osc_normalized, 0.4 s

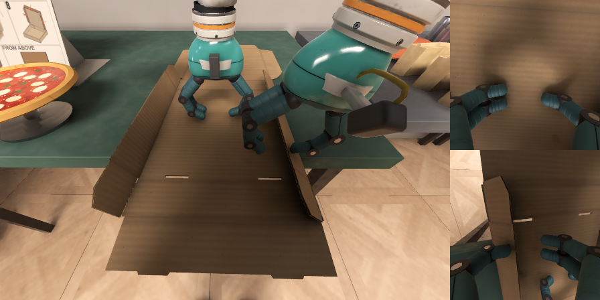R 337 -78 36, 0 24 -97, 2 97 24, 41, tips 0 -28 127, 12 30 131, -12 30 131. L 463 15 3, 1 0 -100, -1 -100 0, 48, tips 0 32 130, 12 -33 131, -12 -33 131. Base. Head 0 50. Camera 184 0 217, 64 0 -76, 0 -100 0

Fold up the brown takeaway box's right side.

[0.003, 0.063, -0.066, -0.054, 0.002, 0.009, 0.42, 0.000, -0.003, 0.007, 0.000, 0.000, 0.000, 0.000, 0.000, 0.000, 0.004, -0.002, 0.000, 0.000, 0.000, 0.000, 0.45, 0.000, -0.019, -0.006, 0.000, 0.016, -0.012, 0.000, 0.016, -0.012, 0.000, 0.000, 0.000, 0.000, 0.000]
